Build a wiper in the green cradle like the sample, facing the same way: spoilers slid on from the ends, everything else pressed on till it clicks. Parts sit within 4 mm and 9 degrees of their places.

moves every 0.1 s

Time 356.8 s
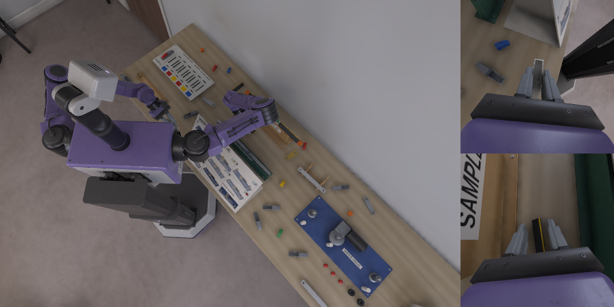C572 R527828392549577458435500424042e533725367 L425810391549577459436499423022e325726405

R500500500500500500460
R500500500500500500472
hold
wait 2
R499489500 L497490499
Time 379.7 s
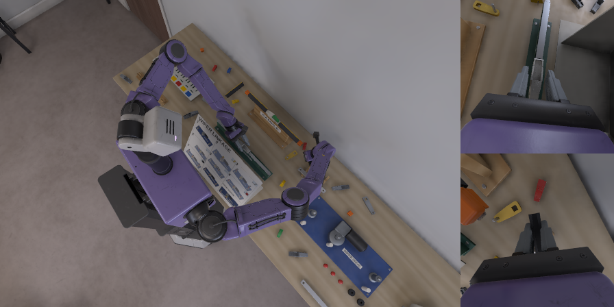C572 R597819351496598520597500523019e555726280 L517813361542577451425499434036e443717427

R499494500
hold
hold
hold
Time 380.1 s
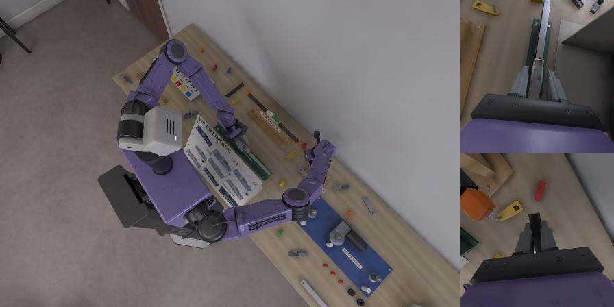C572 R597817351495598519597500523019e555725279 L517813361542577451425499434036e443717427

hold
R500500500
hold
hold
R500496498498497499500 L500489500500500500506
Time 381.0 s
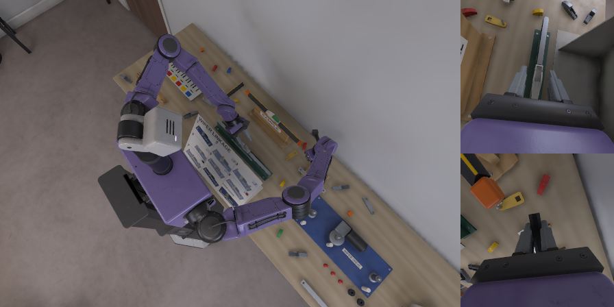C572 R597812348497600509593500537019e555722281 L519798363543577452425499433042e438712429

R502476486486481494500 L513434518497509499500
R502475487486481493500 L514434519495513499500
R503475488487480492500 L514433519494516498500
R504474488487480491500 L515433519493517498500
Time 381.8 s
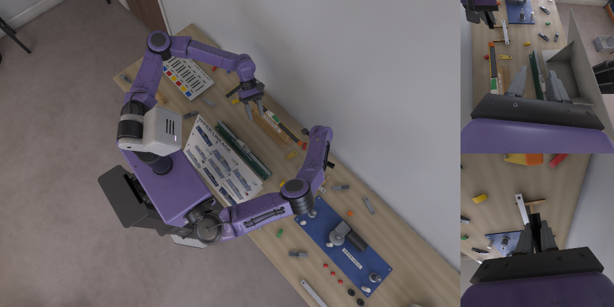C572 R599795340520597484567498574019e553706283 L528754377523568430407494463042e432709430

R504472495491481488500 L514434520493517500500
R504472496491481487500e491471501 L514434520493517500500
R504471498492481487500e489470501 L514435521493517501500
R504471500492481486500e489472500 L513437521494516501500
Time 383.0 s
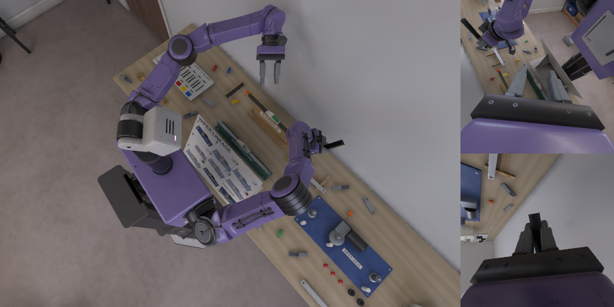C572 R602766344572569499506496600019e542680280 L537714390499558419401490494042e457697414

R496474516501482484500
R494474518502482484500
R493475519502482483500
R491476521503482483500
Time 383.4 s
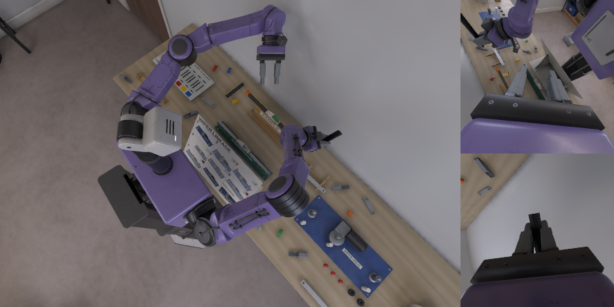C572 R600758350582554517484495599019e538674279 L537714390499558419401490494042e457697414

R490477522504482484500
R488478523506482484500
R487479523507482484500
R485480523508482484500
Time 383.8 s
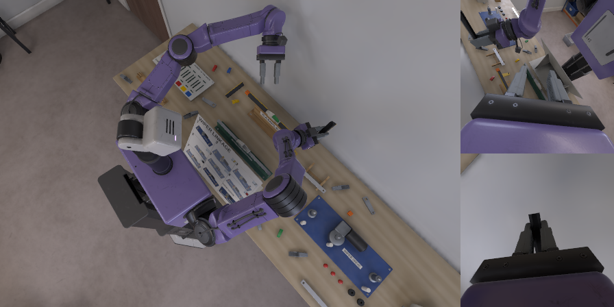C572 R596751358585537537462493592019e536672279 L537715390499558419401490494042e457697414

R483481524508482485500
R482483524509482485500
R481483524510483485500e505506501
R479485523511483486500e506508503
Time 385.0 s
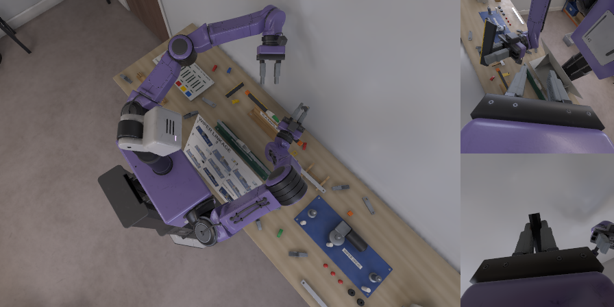C572 R573736379552475582415490551019e539679287 L537715390499558419401490494042e457697414

R471490517517484491500
R471491515517484492500
R470492514518484493500
R470492513518484494500e505525518
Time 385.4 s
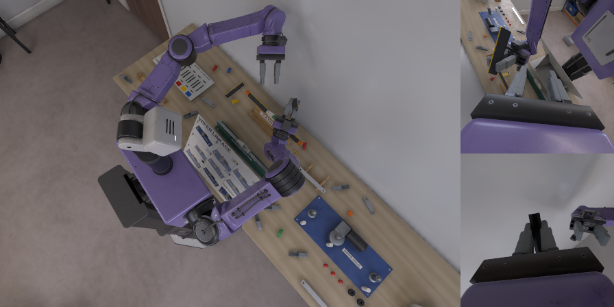C572 R563733385534455583406489532019e540686294 L537715390499558419401490494042e457697414

R469492513519484495500e505527517
R469493512519484496500
R469494511519484497500
R469494510519485498500
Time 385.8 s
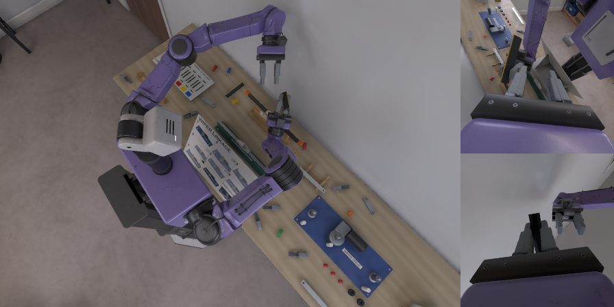C572 R553730389517436575401488512019e541695299 L537715390499558419401490494042e457697414

R469495509519485498500
R468495508518487499500
R466496508515490500500
R467497508510495500500
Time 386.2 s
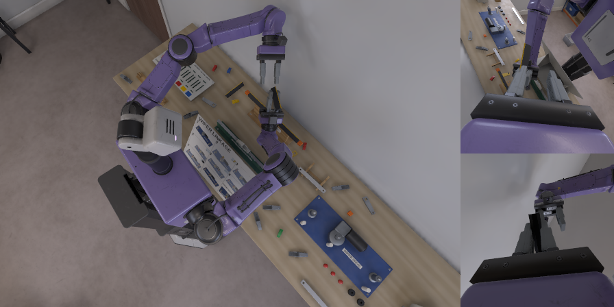C572 R542729391507422562401488495019e541705305 L537715390499558419401490494042e457697414

R469498508506499500500
R479499506
hold
R496500501
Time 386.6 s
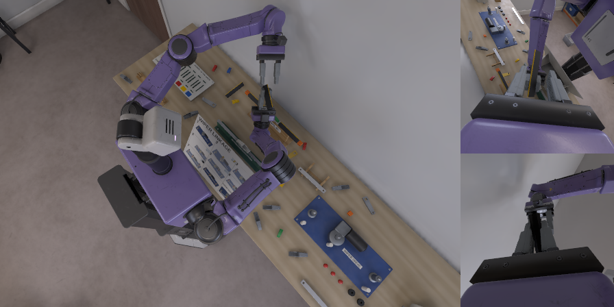C572 R536728393507420559401488495019e539708307 L536715390499558419401490494042e457697414

hold
hold
hold
L502508485497501502500
L503516471495501503500
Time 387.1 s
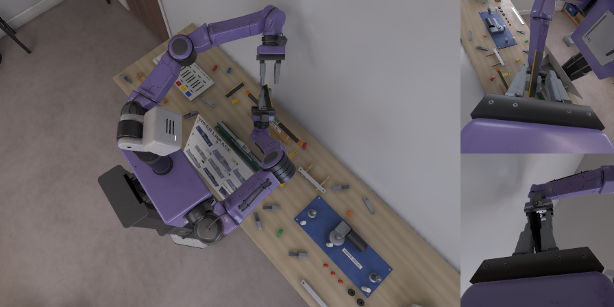C572 R535728393507420559401488495019e539708307 L537715389499558418401490494042e457697414

L503521464
L502519467
L500515475499500501500
L498512480
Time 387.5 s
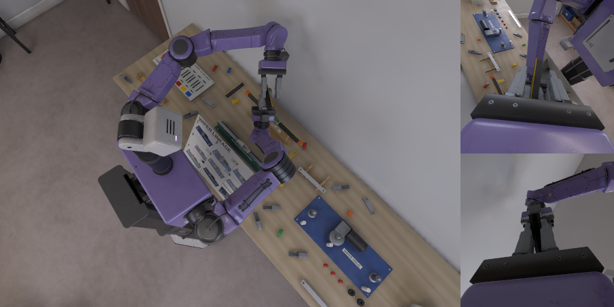C572 R536728393507420559401488495019e539708307 L538722378496555416401487496042e457701416

L498509486
L499506490
hold
hold
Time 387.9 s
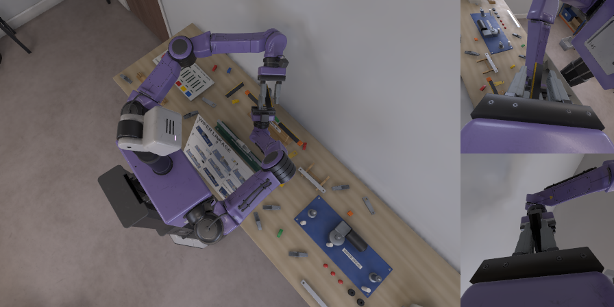C572 R535728393507420559401488495019e539708307 L537724374496555416401487496042e456702417

hold
L500500500
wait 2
L500500500500500500460
L500500500500500500460
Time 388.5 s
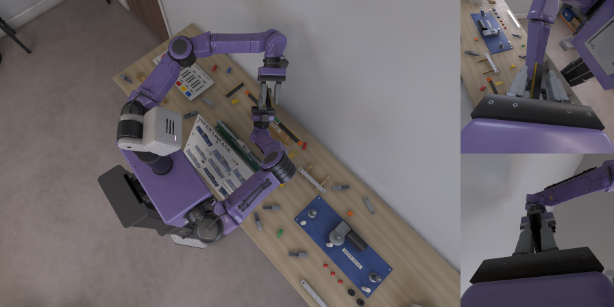C572 R535728393507420559401488495019e539708307 L537724374496554416401487496025e456702417

L500500500500500500475
hold
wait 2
R499500499500500500523
hold
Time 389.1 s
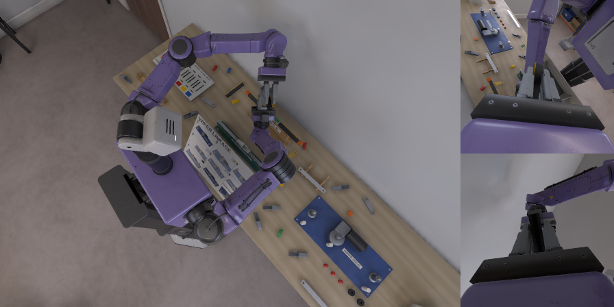C572 R535728393507420559401488495041e539708307 L537724374496554416401487496019e456702417

hold
hold
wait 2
R499509493
R498520485
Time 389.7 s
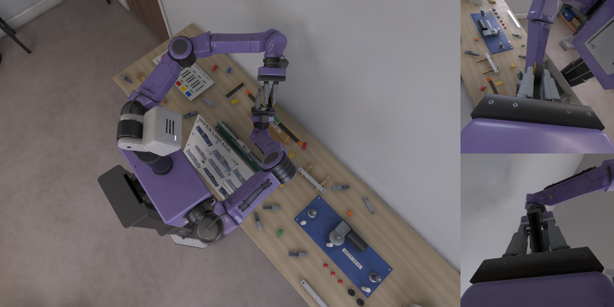C572 R535730392507420559401488495042e540708307 L537724374496554416401487496019e456702417

R497535474
R497542469e520539478
R497534475e517534480
Re510522486
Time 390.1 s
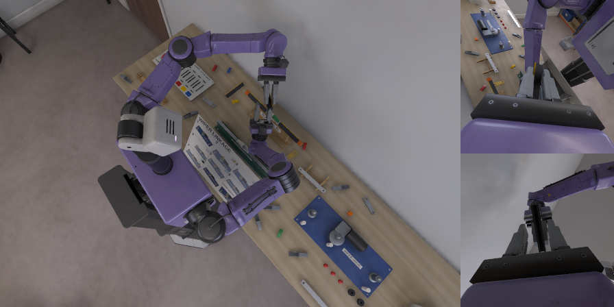C572 R534742383507420560401487495042e545719301 L538724374496554416401487496019e456702417

R499506495500500499500
hold
hold
hold
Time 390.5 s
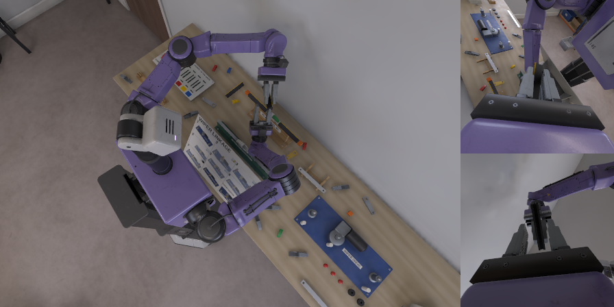C572 R534743383507420560401488495042e546721300 L537724374496554416401487496019e456702417

hold
hold
hold
hold
L501493501
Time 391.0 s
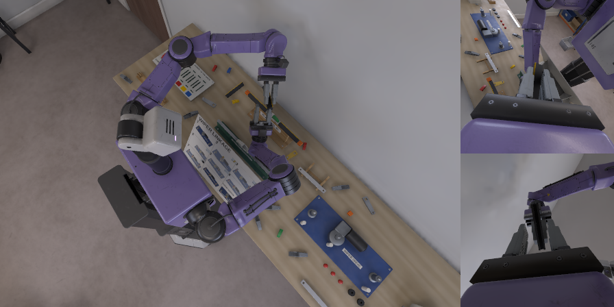C572 R534743383507420560401488495042e546721300 L537724374496554416401487496019e456702417

L503485501
L506472502
R501498499501500500500 L508463503
R503494496504498500500 L505458503
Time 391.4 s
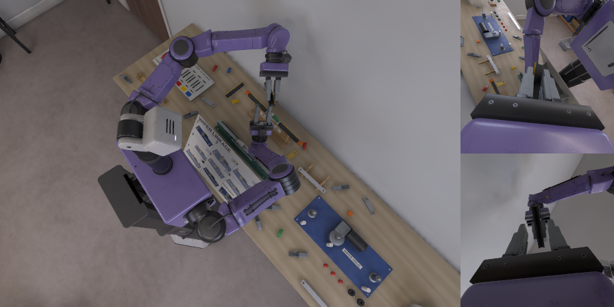C572 R534742383507420559401488495042e546721300 L539717375496555416401487496019e458699414

R507488492507496501500 L501461502
R513480486513493501500e509510485 L495474498e503490494
R518474482517491502500e511515479 L492487495e491491503
R523473478520489503500e512523474 L493497495
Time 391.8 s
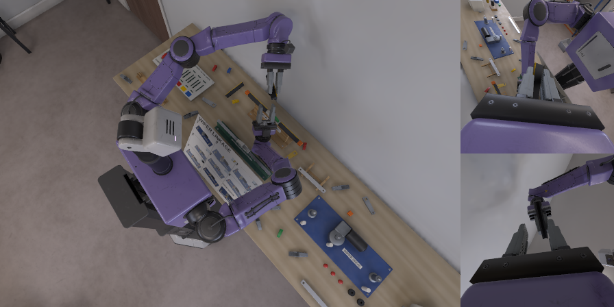C572 R538737379504413549402488487042e549723296 L538707375496555416401487496019e459695411

R526473476521489503500e510525474 L496499497
R528476474521488504500e507528477
R530477473521489505500e504529480
R531479473521488506500e501529482
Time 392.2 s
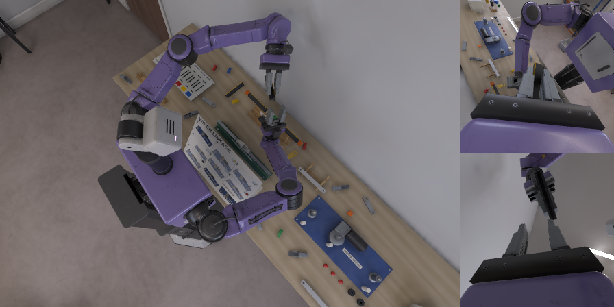C572 R547728371504404527405488471042e552732288 L538707374496554416401487496019e458694412

R531481472520489506500e500529483
R532483472520488507500e498528485
R532485471519488508500e497526488
R533487471519488509500e496524489
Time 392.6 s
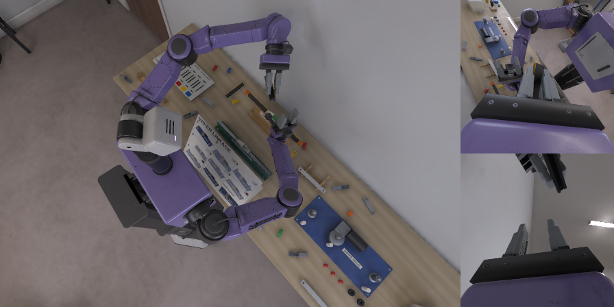C572 R558722362510401505411489455042e551741283 L538707374496554416401487496019e458694412

R533488471519488509500e495522490
R533490470519488510500e495520491
R533491470518488511500e495519489
R533494470517488512500e496516488
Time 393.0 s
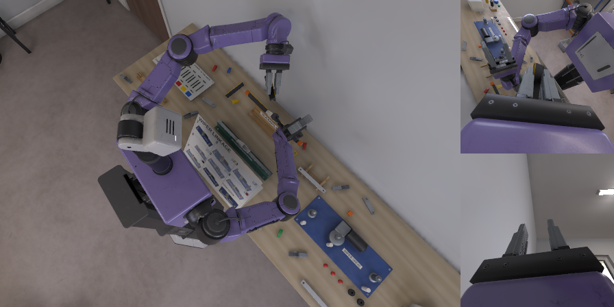C572 R569718352522403486420490441042e550748279 L538707374496554416401487496019e458694412

R532495469517488513500e497514487
R532497469516487513500e498512485
R532499469516487514500e499510483
R531501469515487514500e500507480
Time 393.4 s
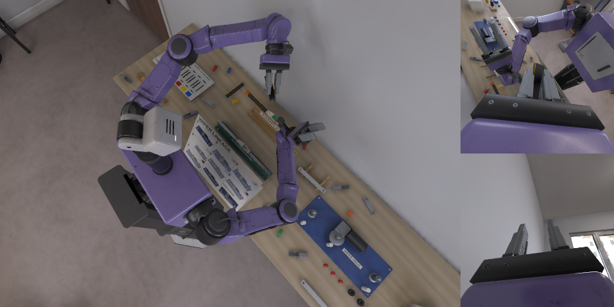C572 R580717342539412473431491428042e549752274 L538707374496554416401487496019e458694412

R530503468515487515500e501505478
R529505468514487515500e503500474
R528507468513487516500
R526509468512486516500
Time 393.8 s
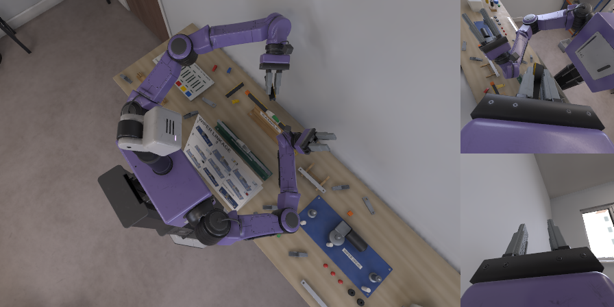C572 R591718331558425468445493417042e550753266 L538707374496554416401487496019e458694412

R524512468511486517500
R522514468511486517500
R519515470509487517500
R513511479507491512500
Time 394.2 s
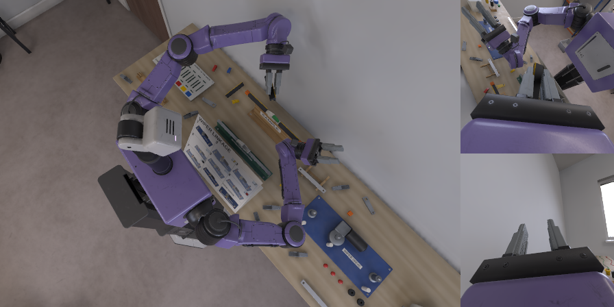C572 R598722321577443471461494408042e553747253 L538707374496554416401487496019e458694412

hold
hold
hold
R500500500
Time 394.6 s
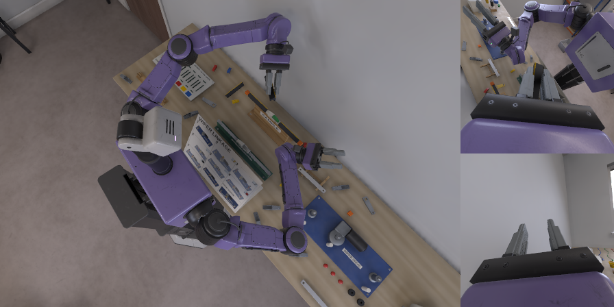C572 R600724318581448473465495407042e553745250 L538707374496554416401487496019e458694412

hold
R502504494501498503500
R507510485503493509500
R510517477505489514500
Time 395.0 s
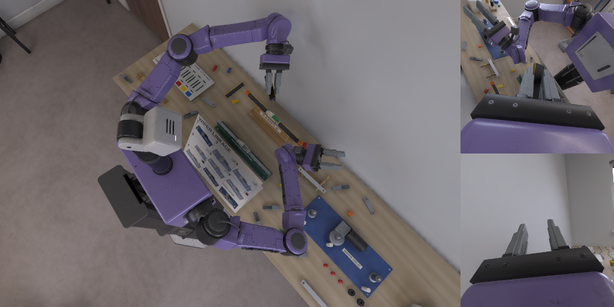C572 R601725317583451474467495406042e553743247 L538707374496554416401487496019e458694412

R511521472506486517500
R509524471506485518500 L499500499
R507526471505485519500
R504528473504485519500
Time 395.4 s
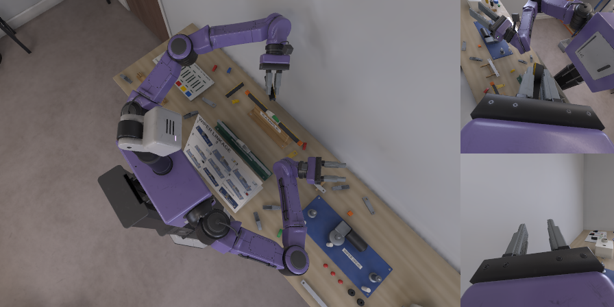C572 R604733307595470487485496401042e550736232 L537707374496554416401487496019e458694412

R501529475503485519500
R499530476502485519500
R497530477501485519500
R495530478500484519500
